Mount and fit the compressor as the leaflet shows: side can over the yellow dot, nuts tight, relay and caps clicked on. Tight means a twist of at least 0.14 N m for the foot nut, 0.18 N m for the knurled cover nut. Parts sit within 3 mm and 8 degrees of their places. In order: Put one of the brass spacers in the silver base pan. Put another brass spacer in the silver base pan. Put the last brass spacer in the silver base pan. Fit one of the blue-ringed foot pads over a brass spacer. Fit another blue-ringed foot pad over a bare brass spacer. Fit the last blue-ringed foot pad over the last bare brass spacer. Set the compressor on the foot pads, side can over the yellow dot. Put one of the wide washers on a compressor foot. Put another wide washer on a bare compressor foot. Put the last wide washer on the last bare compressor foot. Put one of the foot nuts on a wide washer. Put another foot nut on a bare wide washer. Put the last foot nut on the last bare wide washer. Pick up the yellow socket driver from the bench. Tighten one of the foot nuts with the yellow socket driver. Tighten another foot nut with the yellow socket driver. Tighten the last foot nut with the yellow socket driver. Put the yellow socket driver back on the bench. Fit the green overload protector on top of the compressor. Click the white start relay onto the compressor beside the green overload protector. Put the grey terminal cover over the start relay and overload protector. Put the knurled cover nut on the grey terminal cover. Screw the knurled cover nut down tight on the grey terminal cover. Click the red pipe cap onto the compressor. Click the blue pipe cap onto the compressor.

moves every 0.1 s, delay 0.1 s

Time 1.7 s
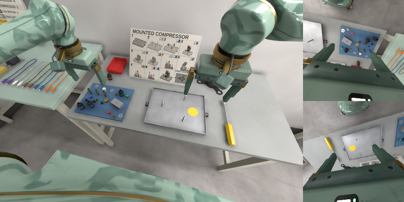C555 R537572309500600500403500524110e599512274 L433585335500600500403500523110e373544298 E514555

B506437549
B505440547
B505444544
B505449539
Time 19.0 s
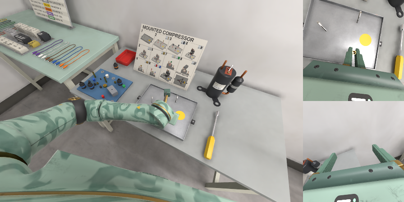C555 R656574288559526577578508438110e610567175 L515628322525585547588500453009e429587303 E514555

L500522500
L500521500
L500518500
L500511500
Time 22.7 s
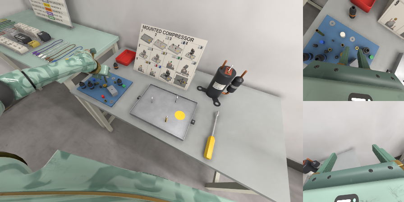C555 R656574288559526577578508438110e610567175 L424626390509585552599500483026e385561300 E514555

L482509513
L492505505
hold
hold
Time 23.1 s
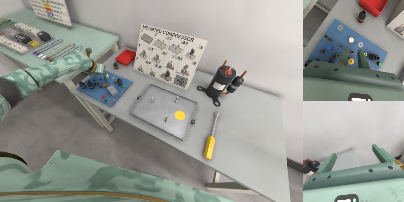C555 R656574288559526577578508438110e610567175 L417629395508585552599499485026e388562301 E514555

hold
hold
L500510500501500501494
L500520501
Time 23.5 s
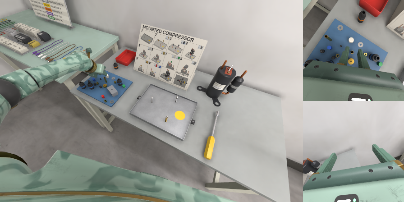C555 R656574288559526577578508438110e610567175 L417630395508585552599500485022e388562301 E514555

L500525500
L500522500
L500516500
L500510499
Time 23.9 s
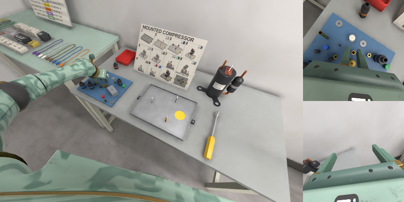C555 R656574288559526577578508438110e610567175 L418639395508585553599500485020e391566302 E514555

hold
L500501500
hold
hold
hold
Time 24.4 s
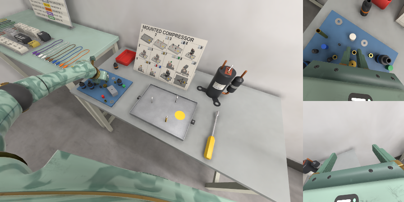C555 R656574288559526577578508438110e610567175 L417641395507585553599501485020e392568302 E514555

L500499500500500500480
hold
hold
L500500499
hold
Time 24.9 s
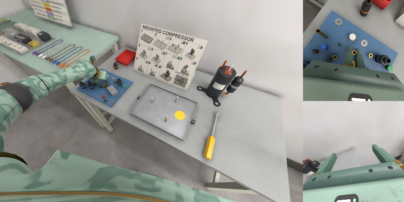C555 R656574288559526577578508438110e610567175 L417641395507585553599501485009e392568302 E514555

hold
L500492500
L500479500
L500469499
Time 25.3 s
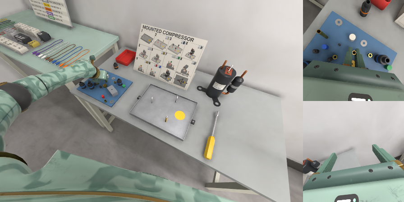C555 R656574288559526577578508438110e610567175 L417639395507585553599501485009e392567302 E514555

L499468499
L500475500
L500488500
hold
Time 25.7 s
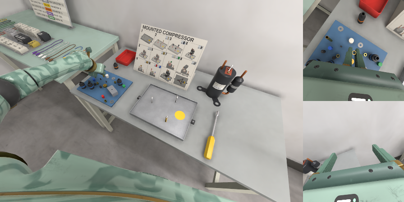C555 R656574288559526577578508438110e610567175 L417628395507585553599501485009e387562301 E514555

hold
L510493494
L521486487
L532486479500501500500
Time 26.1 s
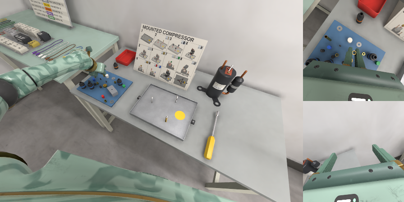C555 R656574288559526577578508438110e610567175 L420626393507585553599500485009e387562301 E514555

L540491473
L544495471499502500500
L545496471
L545496471
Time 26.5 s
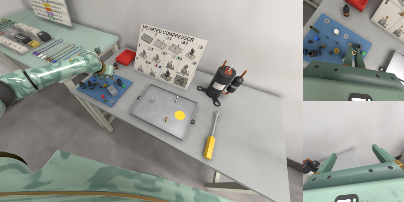C555 R656574288559526577578508438110e610567175 L437622383508585553599501483009e385561300 E514555

L545497471500501500500
L545497471500502500500
L545496471
L544495471500502500500
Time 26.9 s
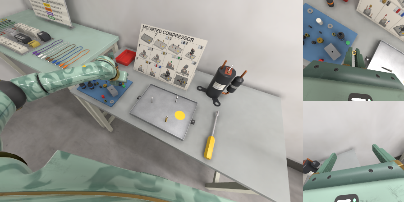C555 R656574288559526577578508438110e610567175 L456621370509585553598501482009e390565302 E514555

L545496471
L545496471499502500500
L545496472
L544498472
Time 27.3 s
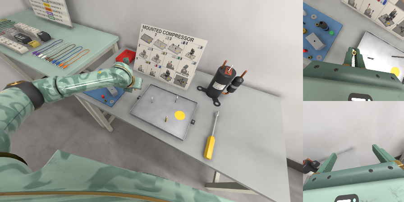C555 R656574288559526577578508438110e610567175 L475619358511585552598500479009e399570306 E514555

L542500473500501500500
L533505478500502500500
L523510485
L512508493
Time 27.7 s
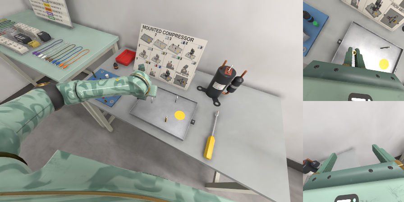C555 R656574288559526577578508438110e609567175 L490620349511585552598500478009e412575309 E514555

L504503497500500499500
hold
hold
L502501506
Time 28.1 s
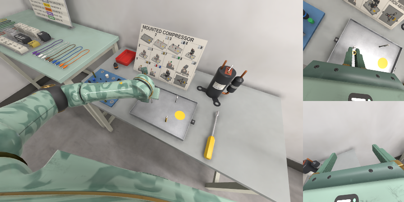C555 R656574288559526577578508438110e610567175 L492622347512585551598500478009e414577309 E514555

L506502511
L507503513
L506503512
L504502507
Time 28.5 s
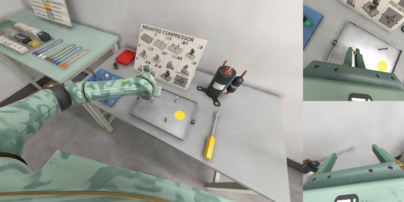C555 R656574288559526577578508438110e610567175 L494623352512585551598500478009e417576309 E514555

L501502502
L500502500
L500503500
L500504499
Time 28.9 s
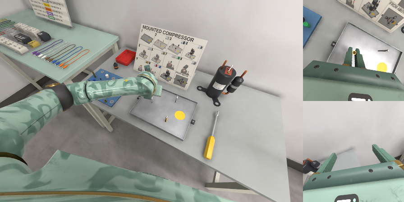C555 R656574288559526577578508438110e610567175 L495624353512585551598500478009e418577310 E514555

L499505499
L499505500
L500505500
L500504500
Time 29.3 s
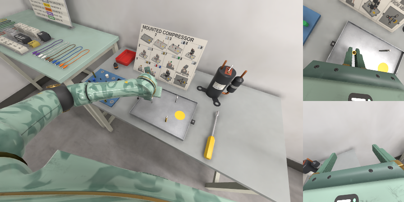C555 R656574288559526577578508438110e610567175 L495626353512585551597499478009e418577309 E514555

hold
hold
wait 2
L500508500
L500517500
